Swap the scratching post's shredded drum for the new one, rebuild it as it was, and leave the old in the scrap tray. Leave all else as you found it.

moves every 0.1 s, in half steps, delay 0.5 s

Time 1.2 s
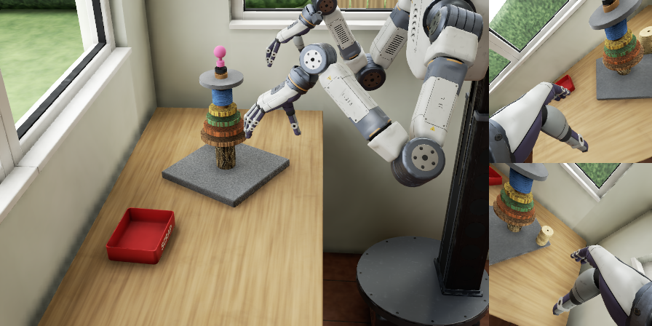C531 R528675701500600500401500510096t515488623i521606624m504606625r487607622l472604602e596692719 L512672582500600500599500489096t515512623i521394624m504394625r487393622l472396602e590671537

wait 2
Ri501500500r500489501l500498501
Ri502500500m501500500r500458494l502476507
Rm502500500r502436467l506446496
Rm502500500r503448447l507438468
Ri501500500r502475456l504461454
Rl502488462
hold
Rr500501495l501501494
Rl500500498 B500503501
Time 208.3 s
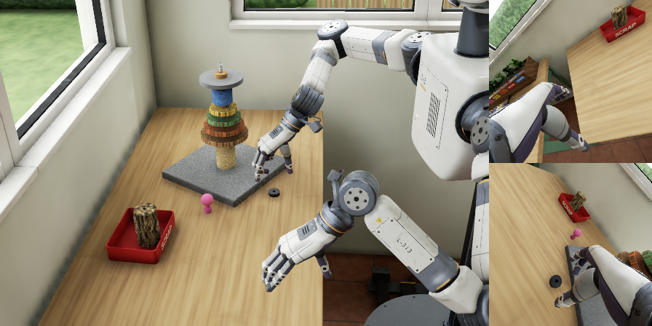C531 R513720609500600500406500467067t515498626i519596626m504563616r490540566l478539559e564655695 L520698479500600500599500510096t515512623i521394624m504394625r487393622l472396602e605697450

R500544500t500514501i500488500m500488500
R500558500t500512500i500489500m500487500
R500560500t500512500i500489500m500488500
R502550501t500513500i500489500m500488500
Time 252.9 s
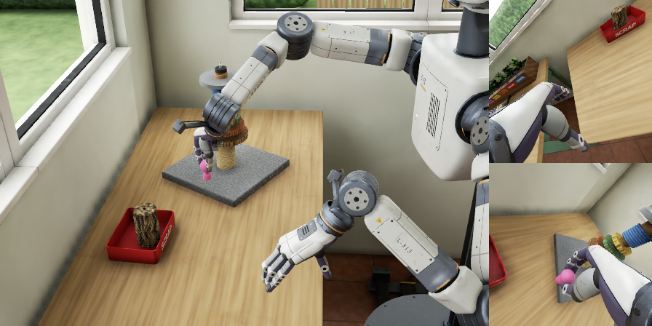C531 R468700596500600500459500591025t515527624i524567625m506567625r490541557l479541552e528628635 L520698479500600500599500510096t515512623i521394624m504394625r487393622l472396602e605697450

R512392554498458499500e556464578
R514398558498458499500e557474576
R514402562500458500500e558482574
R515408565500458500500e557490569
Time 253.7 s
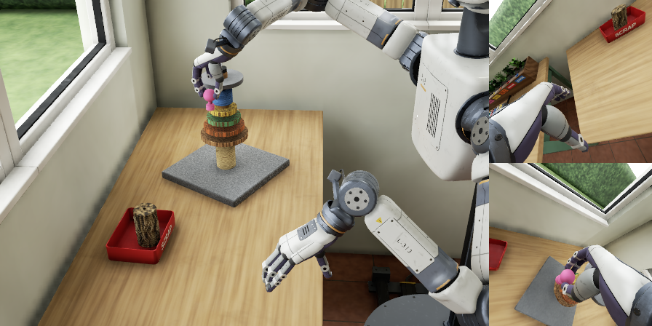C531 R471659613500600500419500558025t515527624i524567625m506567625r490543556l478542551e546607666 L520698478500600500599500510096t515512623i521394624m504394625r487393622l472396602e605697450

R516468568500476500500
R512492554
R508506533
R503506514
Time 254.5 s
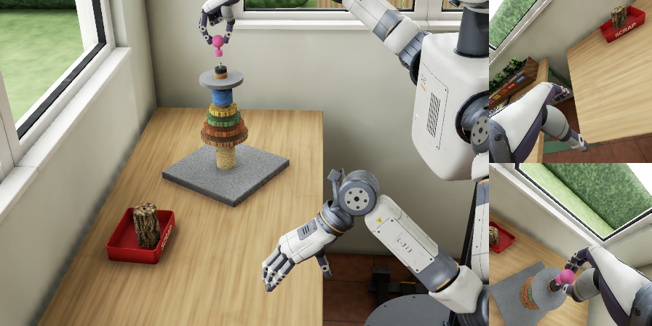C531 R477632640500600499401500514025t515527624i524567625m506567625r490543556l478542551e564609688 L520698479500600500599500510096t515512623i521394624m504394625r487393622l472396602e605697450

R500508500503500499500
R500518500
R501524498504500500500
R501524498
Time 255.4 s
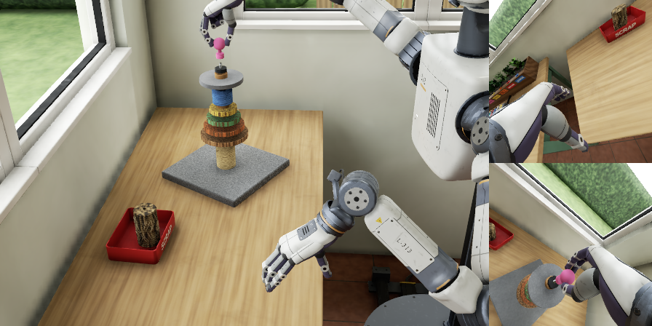C531 R478635643500600501401500514025t515527624i524567625m506567625r490543556l478542551e565611689 L520698478500600500599500510096t515512623i521394624m504394625r487393622l472396602e605697450

Re503494499
hold
hold
hold
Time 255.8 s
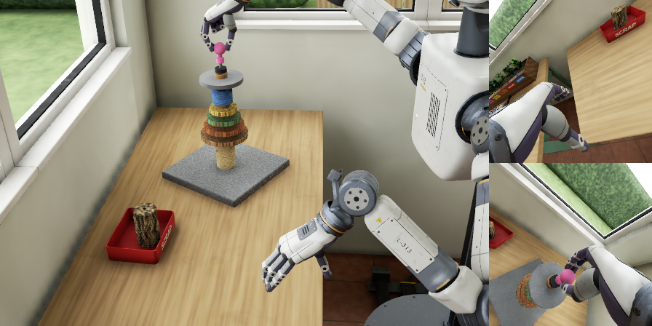C531 R478638643500600502401499514025t515527624i524567625m506567625r490543556l478542551e565612690 L520698479500600500599500510096t515512623i521394624m504394625r487393622l472396602e605697450

R500506500t503528490i498486496m499486495r500499501
R500512500t506543479i497478492m499479490
R500518500t507546475i497476490m499477488
R502520501t507546474i497475490m500476488r500501500
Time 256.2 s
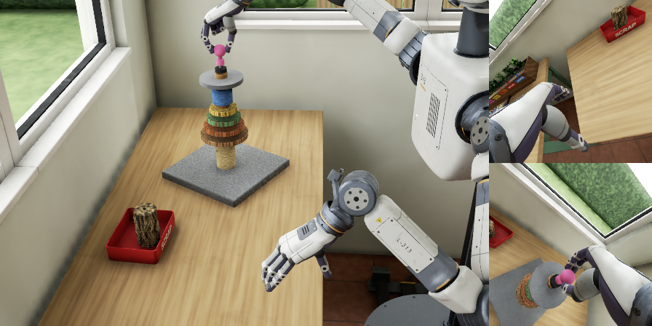C531 R478639643500600502401499514025t515527624i524567625m506567625r490543556l478542551e565612690 L520698479500600500599500510096t515512623i521394624m504394625r487393622l472396602e605697450

R502526501501500498500t506546475i496475490
R500534500r500501499
R500540500i494476491
R499544502t506544476m500478490
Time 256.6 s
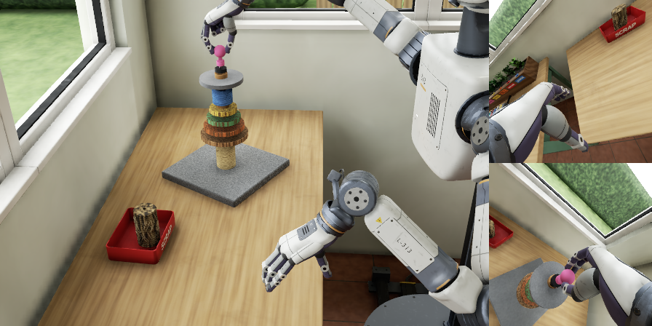C531 R478640643500600502401499514023t515528624i524566625m505566625r490542556l478542551e565612690 L520698479500600500599500510096t515512623i521394624m504394625r487393622l472396602e605697450

R499544502t506543477i496477491
R499542502t506542479i495477492m500478491
R496534502
R496526502
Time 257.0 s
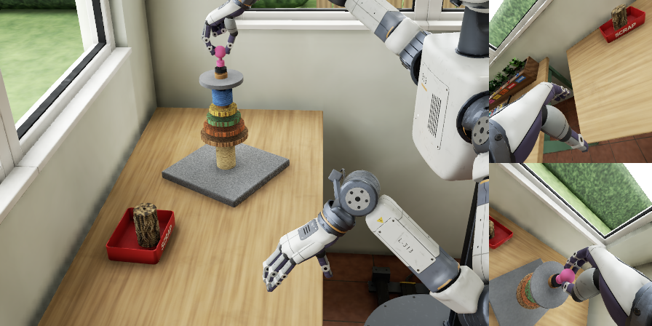C531 R479641642498600502401498514022t515529623i525566625m505566624r490543556l478542551e565613691 L520698478500600500599500510096t515512623i521394624m504394625r487393622l472396602e605697450

R495516504t506540480m501479491
R495506504
R496498502
R496494502i497478492
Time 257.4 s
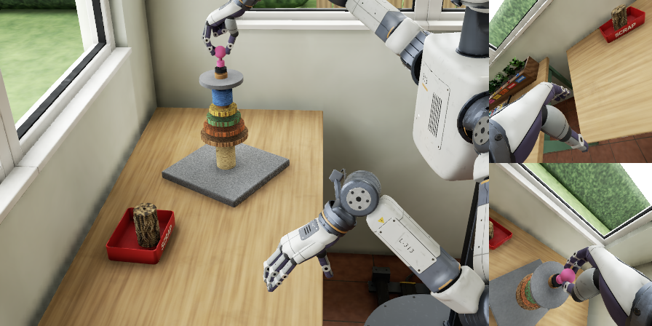C531 R479641642497600502401496514022t515530623i525567625m505566624r490543556l478542551e566613691 L521698478500600500599500510096t515512623i521394624m504394625r487393622l472396602e605697450

R497494501t506540480m501480491
Rt506539481i497479493m501481492
Rt505538482i497480493m500482492
Ri497481493
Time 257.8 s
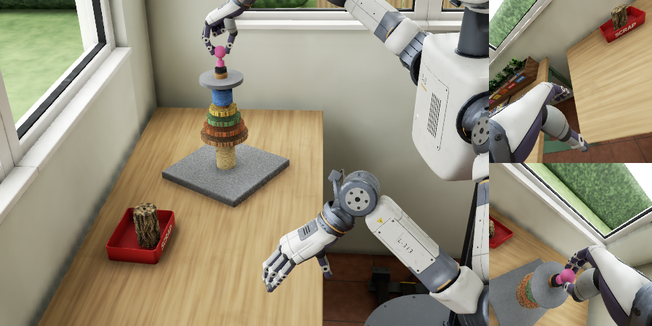C531 R478640642499600502401499514022t514530623i524567625m504566624r490543556l478542551e565613690 L520698478500600500599500510096t515512623i521394624m504394625r487393622l472396602e605697450

Rt504536484i496482494m499483493
Rt504535484i496483494m500484493
Rt504534485
Rt502519495i499491498m501492497
R499498502t501500500i501500500m500499500
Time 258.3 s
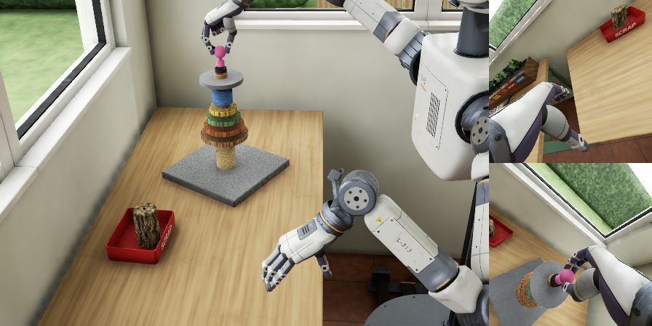C531 R478640643500600502401500514022t515529624i525566625m506565625r490543556l478542551e565613690 L520698479500600500599500510096t515512623i521394624m504394625r487393622l472396602e605697450

R500500500t500498500i500502500m500502500
R500502500t500497499i500504500m500504500
R500494500t500500499i500501500m500501500
R500476500t500499500i500503500m500503500
R504452498t500486500i499514500m500514500r500498503l501498503e502476489
R514428492t500479501i499520500m501521500l500499503e504466486
R536426482r500498507l501498505e512468491
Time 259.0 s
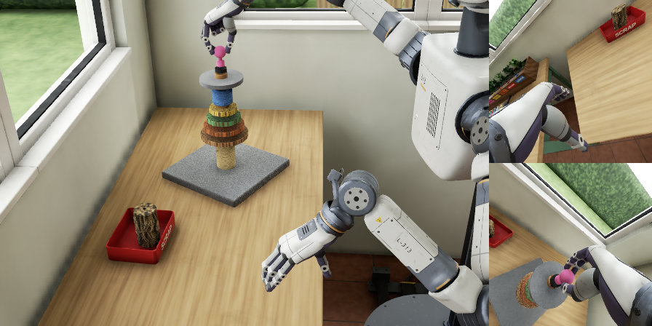C531 R478640643500600502401499514026t515526624i526567625m505566625r490543556l478542551e565613690 L520698479500600500599500510096t515512623i521394624m504394625r487393622l472396602e605697450

R569448467i499508500r500500504l500499503e523480504
R594472456r500500503l500500502e531488514
R606486451i499501500r500500502l500500502e532492517
R603490452r500500502e530494516
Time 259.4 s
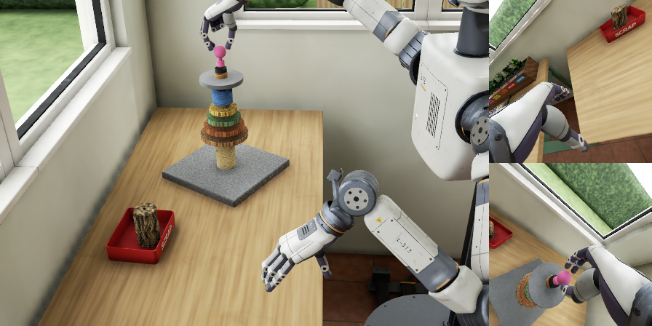C531 R478636643500600502401500514034t515523624i525573626m505572625r490543556l478542552e565611689 L520698479500600500599500510096t515512623i521394624m504394625r487393622l472396602e605697450

R595494454r500500502e524492510
R575496464r500500502l500500501
R555498475l500500501
R533500485
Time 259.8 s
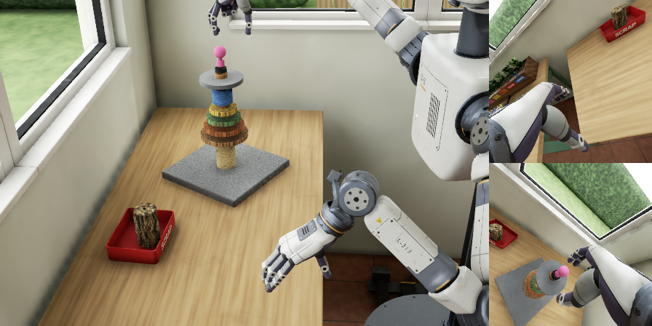C531 R489625637500600502401499514069t515504624i524589626m506589625r490541562l478540556e568606689 L520698478500600500599500510096t515512623i521394624m504394625r487393622l472396602e605697450

Rr500499501
Rl501500501
R500500500
Rl501499501
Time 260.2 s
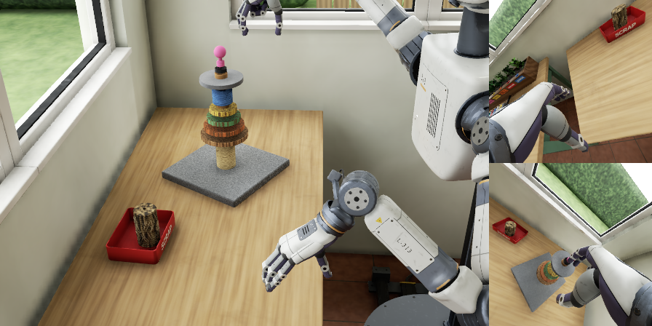C531 R508623629499600503401499514070t515504624i523589626m506589625r490541565l478540558e573605691 L520698478500600500599500510096t515512623i521394624m504394625r487393622l472396602e605697450

hold
hold
hold
hold
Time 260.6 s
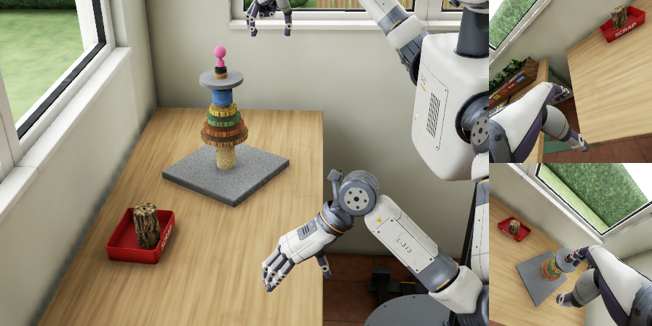C531 R512623627500600502401499514070t515504624i523589626m506589625r490540566l478540559e574604691 L520698479500600500599500510096t515512623i521394624m504394625r487393622l472396602e605697450

hold
hold
hold
hold
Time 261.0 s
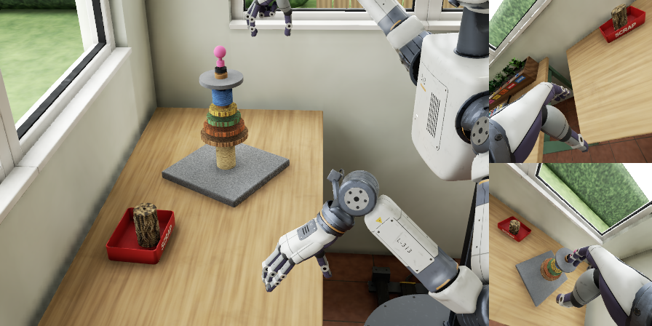C531 R512623627500600502401500514070t515504624i523589626m506589625r490540566l479539560e574604691 L520698479500600500599500510096t515512623i521394624m504394625r487393622l472396602e605697450

hold
hold
hold
hold
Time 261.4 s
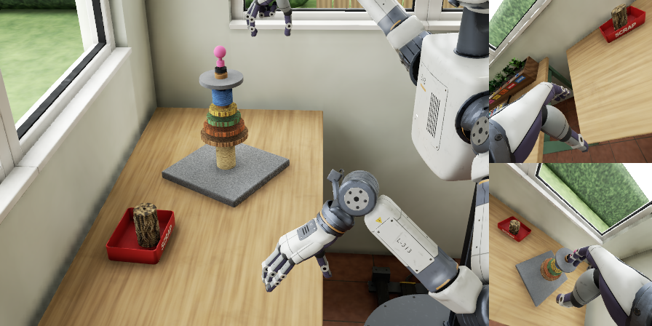C531 R512623627500600502401500514070t515504624i523589626m506589625r490540566l479539560e574604691 L520698479500600500599500510096t515512623i521394624m504394625r487393622l472396602e605697450

done
